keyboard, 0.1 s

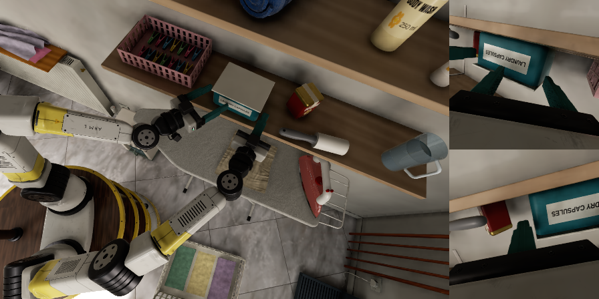R 192 587 348, 46 3 89, -89 0 46, 0. L 30 579 411, 80 6 60, -60 0 80, 80. Camera 645, 9 93 36, 100 -10 0

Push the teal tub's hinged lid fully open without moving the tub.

R> d2 w5 L> d3 w5
